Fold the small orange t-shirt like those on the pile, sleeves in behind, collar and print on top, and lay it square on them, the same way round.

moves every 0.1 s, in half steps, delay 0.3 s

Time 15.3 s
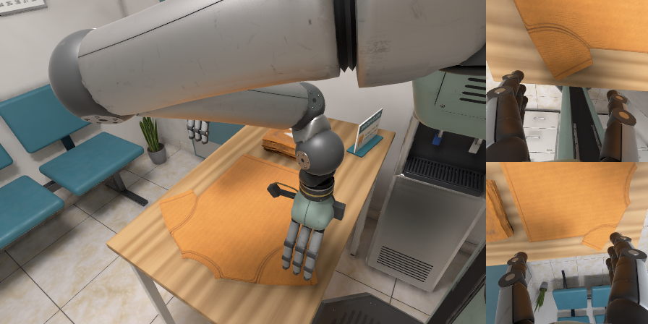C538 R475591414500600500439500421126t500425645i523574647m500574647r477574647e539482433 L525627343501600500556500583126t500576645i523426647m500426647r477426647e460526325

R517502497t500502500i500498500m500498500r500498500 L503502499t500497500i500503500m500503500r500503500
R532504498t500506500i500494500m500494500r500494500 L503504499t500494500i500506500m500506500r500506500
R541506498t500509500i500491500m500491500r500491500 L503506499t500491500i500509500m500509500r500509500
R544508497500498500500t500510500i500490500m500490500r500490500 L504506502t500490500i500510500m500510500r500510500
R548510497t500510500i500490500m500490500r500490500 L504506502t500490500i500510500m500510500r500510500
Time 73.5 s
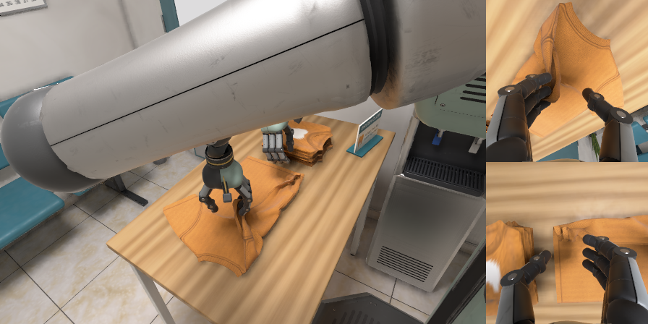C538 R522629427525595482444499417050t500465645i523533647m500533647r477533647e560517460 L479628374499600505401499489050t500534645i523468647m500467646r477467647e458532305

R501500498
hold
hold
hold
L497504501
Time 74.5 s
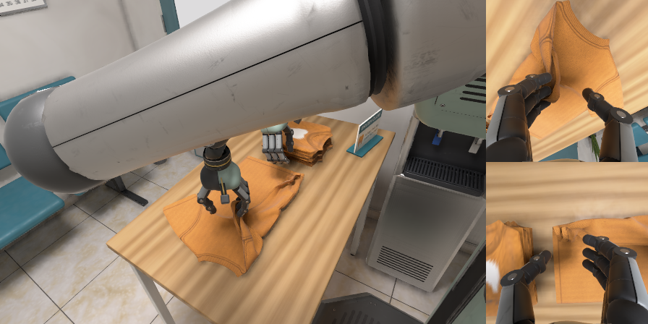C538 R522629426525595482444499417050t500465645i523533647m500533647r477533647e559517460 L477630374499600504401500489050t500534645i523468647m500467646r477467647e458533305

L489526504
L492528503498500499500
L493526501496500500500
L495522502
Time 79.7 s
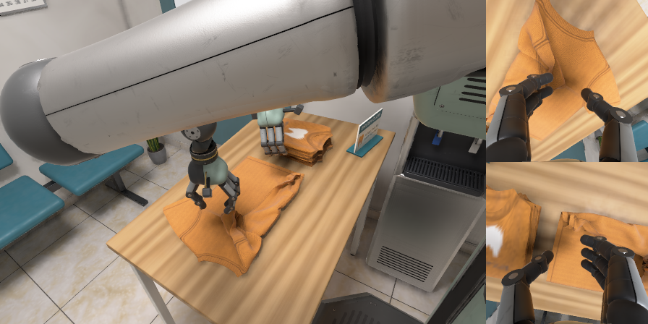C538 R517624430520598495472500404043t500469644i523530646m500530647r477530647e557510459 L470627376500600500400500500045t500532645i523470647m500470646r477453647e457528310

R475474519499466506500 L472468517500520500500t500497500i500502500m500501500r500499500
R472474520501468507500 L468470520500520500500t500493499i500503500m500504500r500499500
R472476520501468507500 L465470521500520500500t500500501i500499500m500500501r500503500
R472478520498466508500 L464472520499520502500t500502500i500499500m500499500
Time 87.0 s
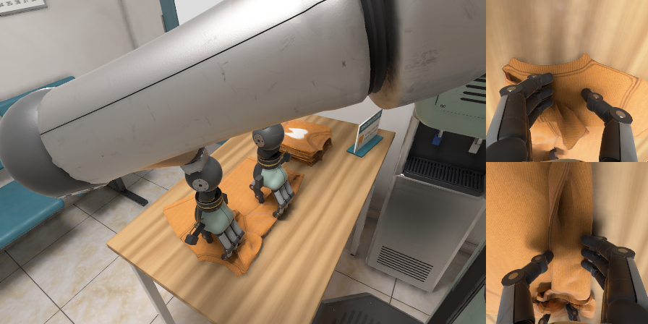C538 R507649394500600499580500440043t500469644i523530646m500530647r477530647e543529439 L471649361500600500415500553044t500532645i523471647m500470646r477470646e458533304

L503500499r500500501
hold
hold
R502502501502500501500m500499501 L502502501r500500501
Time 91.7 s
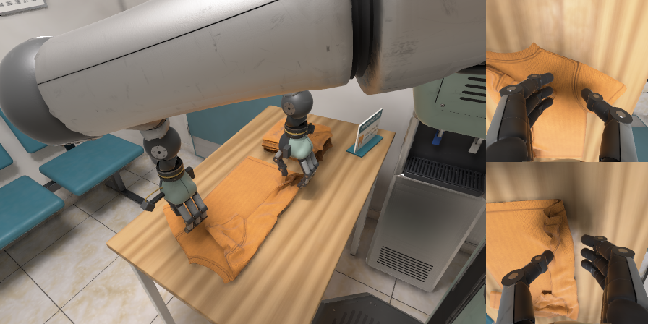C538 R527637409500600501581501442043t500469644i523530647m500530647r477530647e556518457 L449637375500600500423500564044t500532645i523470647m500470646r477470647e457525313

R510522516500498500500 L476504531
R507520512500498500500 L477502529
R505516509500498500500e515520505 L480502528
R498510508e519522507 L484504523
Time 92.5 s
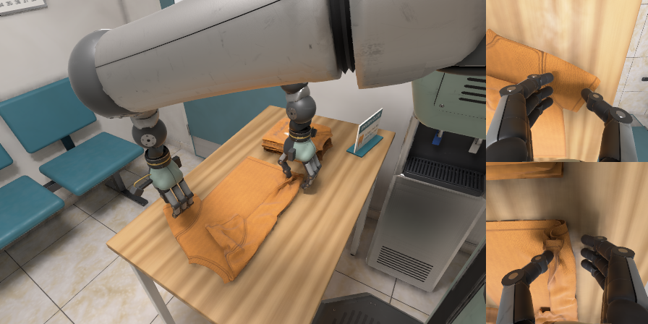C538 R530645416500600500583500444043t500469644i523530647m500530647r477530647e565526462 L438638389500600500423500564044t500532645i523470647m500470646r477470647e463527331

R483502516 L492506512
R484502514 L493504510
R486500515 L496502509
R486498515 L499502506
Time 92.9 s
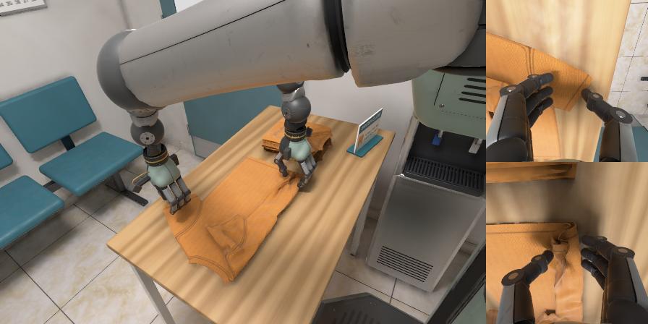C538 R527646420500600500583500444043t500469644i523530647m500530647r477530647e565527462 L435640394500600500423500564044t500532645i523470647m500470646r477470647e467529337

R485500517 L498502504
R483500516 L499502502
R482500518 L499500502
R484498519 L499500502
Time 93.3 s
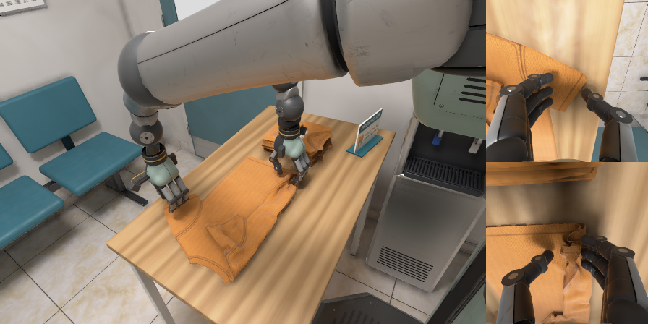C538 R524647423500600500583500444043t500469644i523530647m500530647r477530647e565527462 L434641396500600500423500564044t500532645i523470647m500470646r477470647e470531342

R484498519 L500500500
R485498517 L501500498
R485498517 L502500501
R485498517 L502500501
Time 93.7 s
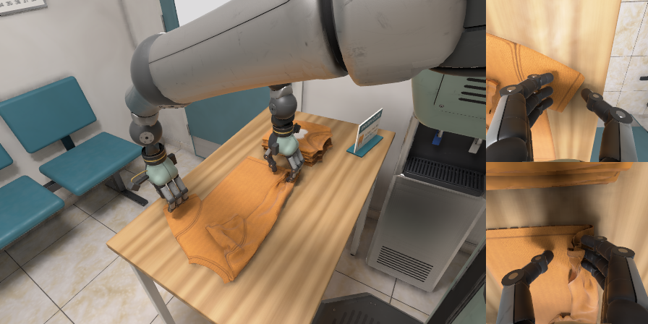C538 R520647428500600500583500444043t500469644i523530647m500530647r477530647e564526461 L433642398500600500423500564044t500532645i523470647m500470646r477470647e473533346

R484498514
R484498514 L503498499
R484496514
R486496515 L504498497
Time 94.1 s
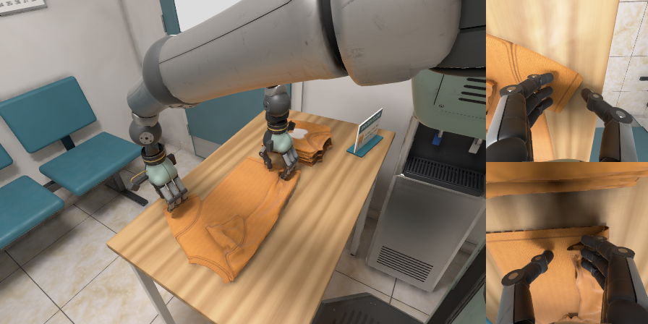C538 R516647432500600500583500444043t500469644i523530647m500530647r477530647e564526461 L432642398500600500423500564044t500532645i523470647m500470646r477470647e476534348

R486496515 L504498497
R486496515 L504500497
R488496512
R492496507
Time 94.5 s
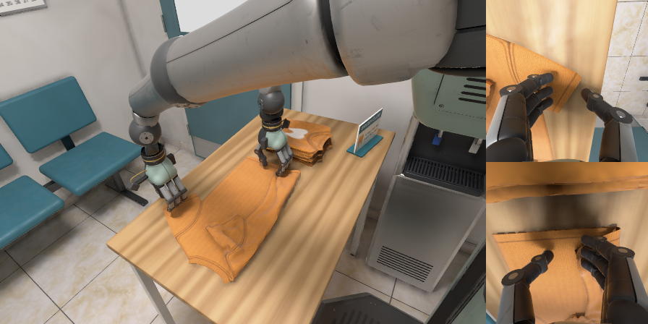C538 R513647435500600500583500444043t500469644i523530647m500530647r477530647e562525460 L432643399500600500423500564044t500532645i523470647m500470646r477470647e478535350

hold
hold
hold
hold
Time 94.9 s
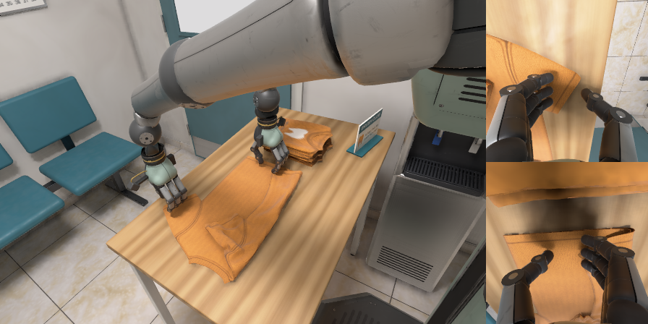C538 R510646438500600500583500444043t500469644i523530647m500530647r477530647e561525459 L431643400500600500423500564044t500532645i523470647m500470646r477470647e480536352

R496496503t500501501i500498500m500498500r500497500 L505496494498498499500
R489494508t500501500r500498499 L506496492
R481492511t500507499i500496499m500496499r500495499 L508494493500496500500
R479490512498498499500t500501500i500499500m500499500r500499500 L508494488500494500500
R473488514t500505499i500497499m500497499r500497499 L510496489501494498500
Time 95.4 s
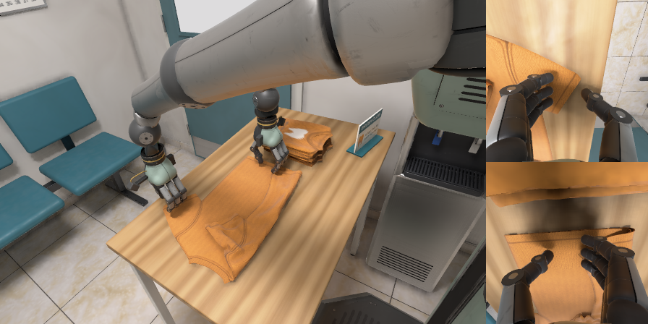C538 R509646438500600500583500444043t500469645i523530647m500530647r477530647e561525459 L431643399500600500423500564044t500532645i523470647m500470646r477470647e481537353

R470490516t500499500i500499500m500500501r500500501 L508494488499494497500
R470492516499500497500m500500501r500500501 L510494489498496499500
R472492517m500501500r500501500 L512494490498496499500
R472494517t500499501 L508494488500494500500e493496492
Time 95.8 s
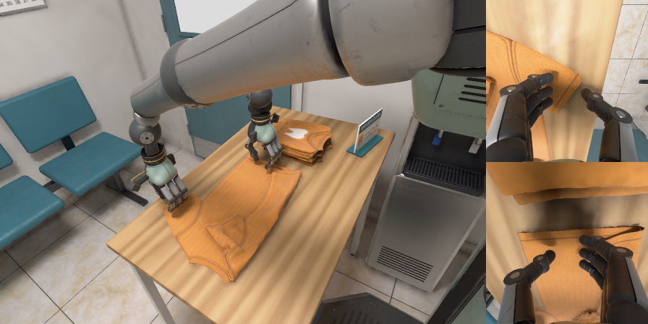C538 R504644442501600499583499445037t500472644i523528646m500527646r477527646e559524458 L432643399501600500421501561044t500532645i523470647m500470646r477470647e480537351

R472494515 L510494489501494498500e493496492
R479496512 Le496498498
R485498508 L507496490498498499500
R491498505
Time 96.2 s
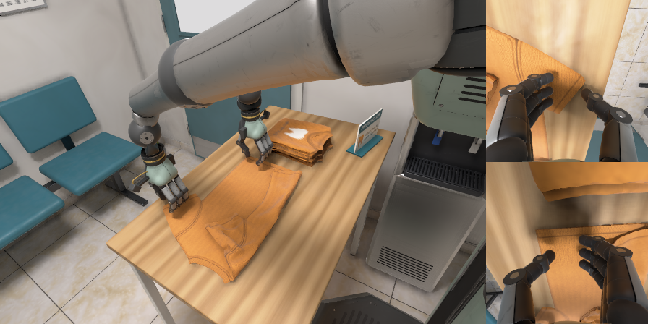C538 R497643446502600499583498445037t500472644i523527646m500527647r477527647e554524454 L433643398502600499418502558044t500532645i523470647m500470646r477470647e479536351

L509496495500498500500
hold
hold
hold
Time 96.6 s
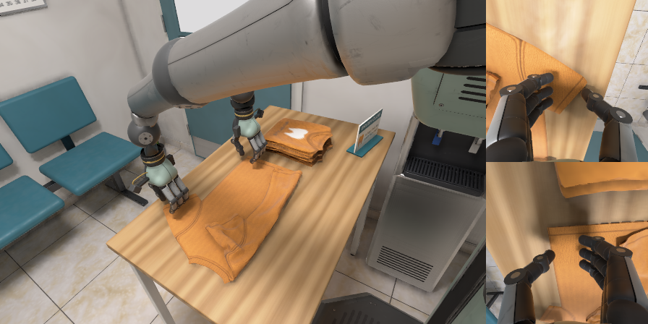C538 R493643448502600499583498445038t500471645i523527646m500527646r477527646e551525451 L433643397503600498417503556044t500532645i523470647m500470646r477470647e478536350

hold
R503502499 L505500494e503508504
R503514499e495514496 L505512494e503520504
R503524499e494526495 L504524495e505530504
R501526498e495530496 L506524496e506532505
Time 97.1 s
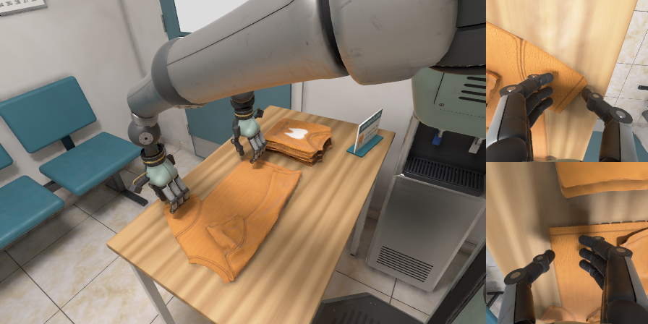C538 R493643448502600499583498445038t500471645i523527646m500527646r477527646e551525451 L433643397503600498417503555044t500532645i523470647m500470646r477470647e478535350

R501514498 L504512495e506520505
Le506508505
hold
hold
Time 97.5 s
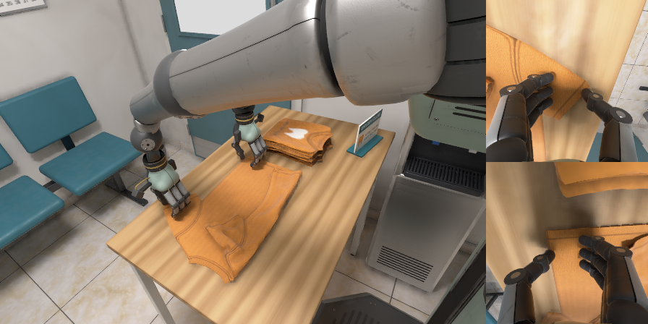C538 R493648448502600499583498445038t500471645i523527646m500527646r477527646e551529451 L433647397503600498417503555044t500532645i523470647m500470646r477470647e477540349

hold
hold
R503502499 L507500495
R503508499 L507506495
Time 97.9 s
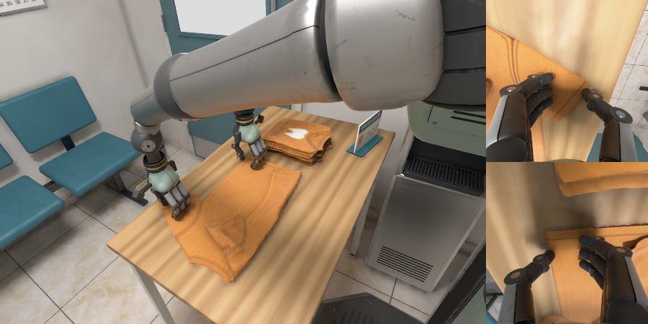C538 R493648448502600499583498445038t500471645i523527646m500527646r477527646e551530451 L433648397503600498417503555044t500532645i523470647m500470646r477470647e477541349

R504512497 L508510493
R504512497 L509512491
R503510499 L509508491500500500500t500501501r500500499
R503510499498500499500 L512506490
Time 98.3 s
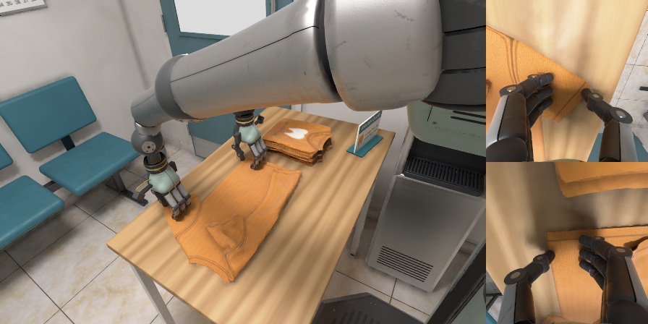C538 R493649448502600499583498445038t500471645i523527646m500527646r477527646e551531450 L433649397502600498417503555044t500531644i523470647m500470646r477470647e478541350

L509504491
R504508497t500499500m500499500 Lt500501501
R504506497 Li500499500
Ri500500501r500500501
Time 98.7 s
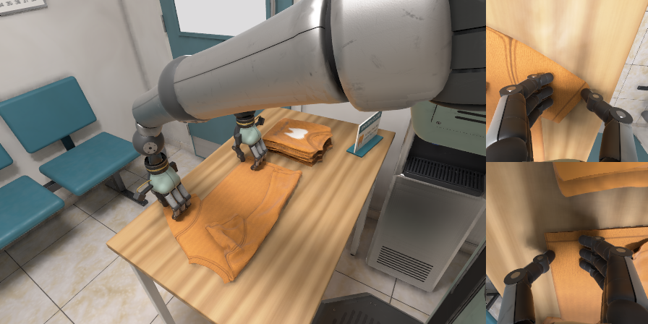C538 R493650448501600499583498445038t500472645i523527646m500527646r477527646e551531450 L433649397501600499417501555044t500531644i523470647m500470646r477470646e477541349

R504504497
L509502491
Rt500499501
Ri500501500m500500501 L508502493t500501501
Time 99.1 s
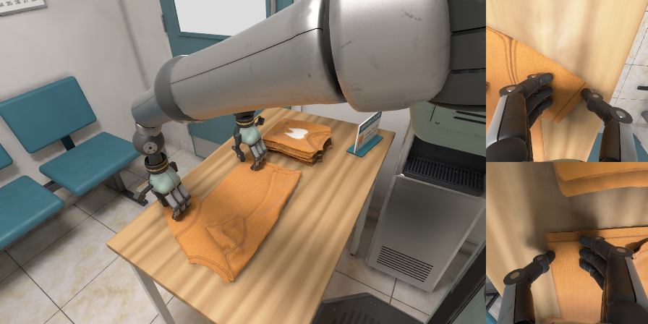C538 R493650448501600499583498445037t500472644i523527646m500527646r477527646e551532450 L433649397501600499417501555044t500531645i523470647m500470646r477470646e477541349

hold
Rt500498501
hold
Rt500500501m500498500r500498500 Lt500500501i500501500
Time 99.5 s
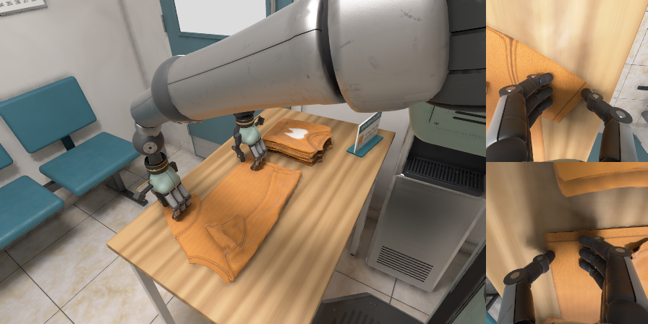C538 R493650448502600498583498445037t500472645i523526647m500527647r477527647e551531450 L433649397501600499417502555044t500532645i523470647m500470646r477470646e477541348

R504504497t500504500i500496500m500495500r500495500 L509502491t500496500i500504500m500504500r500503500
R507504495t500505500i500495500m500494500r500494500 L512502490t500495500i500505500r500504500
R510506494t500506500m500494500r500494500 L514504489t500494499i500505500m500505500r500504500
R510504494t500506500i500495500m500494500r500494500 L515502487t500494499i500505500m500504500r500504500
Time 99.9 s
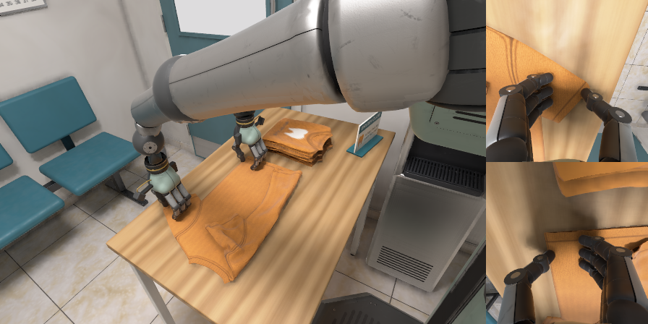C538 R493650448502600498583498445037t500472645i523527647m500526647r477526647e551531450 L433649397501600499417502555044t500531645i523470647m500470646r477470646e477541349

R512504495t500505500i500495500m500494500r500494500 L515502487t500495500i500505500m500504500r500504500
R512504495t500505500i500496500m500494500r500494500 L512502488t500496500i500505500m500504500r500504500
R510504494t500505500i500496500m500494500r500494500 L512502490t500496500i500505500m500504500r500504500
R510506494t500505500i500496501m500494500r500494500 L512504490t500496500i500505500m500504500r500504500
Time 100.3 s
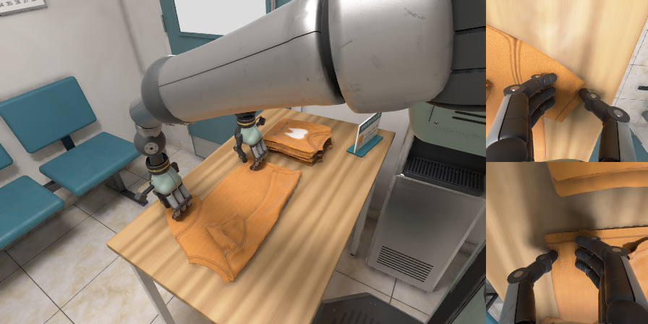C538 R494650447501600499583498445024t500477645i523520646m500519647r477519647e552531451 L435649396501600499417502555034t500527645i523476647m500475646r477475646e474540345

R510504494t500505500i500496501m500494500r500494500 L513504491t500496500i500505500m500504500r500504500
R510504494t500505500i500496500m500494500r500494500 L513504491t500496500i500505500m500504500r500504500
R509506495t500505500i500495500m500494500r500494500 L512504490t500496500i500505500m500504500r500504500
R509506495t500505500i500495500m500494500r500494500 L512504490i500505500m500504500r500504500
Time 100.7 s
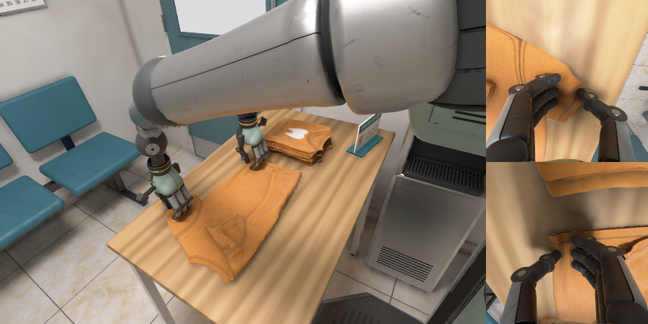C538 R496650446501600498583498445013t500482645i523515646m500513647r477512647e552531452 L436649395501600499417502555026t500523645i523482647m500480646r477480646e472539343

R512506495t500505500i500496500m500494500r500494500 L512504490t500496500i500505500m500504500r500504500
R512506495t500506500i500495500m500494500r500494500 L512504490i500505500m500504500r500504500
R509506495t500501499i500496500m500494499 L512504490t500497501i500505501m500504501r500504501
Rt500501499i500496500r500496499 L511504492t500497501i500505501m500504501r500504501
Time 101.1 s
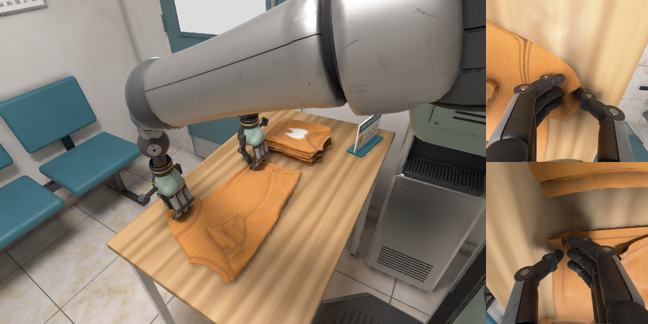C538 R497650445501600498583498445003t500486645i523509646m500507647r477506647e553531453 L437649394501600499417502555017t500520644i523488646m500485646r477484646e470539341

R506506496i500495500m500498499 L510504494t500497501i500505500m500504500r500504500
Ri500495500 Lt500496501i500506500m500505500r500505500
Rt500507497i500499499m500496498r500497498 Lt500496500m500505500r500505500
Rt500513495i500498498m500493497r500494497 Lt500495500m500505500r500505500
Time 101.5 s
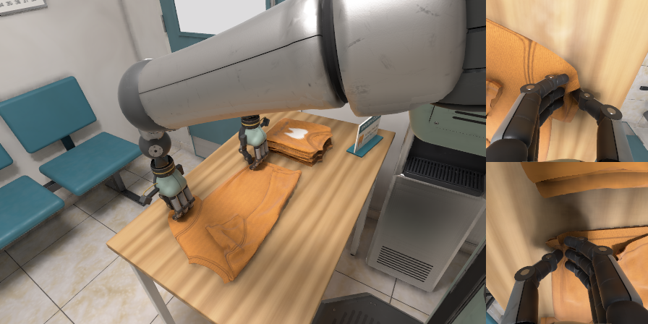C538 R498650445501600498583498445002t500484646i523504646m500504647r477502647e554530453 L439649393501600499417502555009t500516645i523494647m500490647r477489647e469538339

R505506498t500518493i500496497m500490496r500492497 Lt500495500m500506500r500505500
Rt500517493r500493497 Lt500501500m500506500r500505500
Lt500498499i500502499m500503498r500501499
Lt500491497i500505498m500506497r500503498
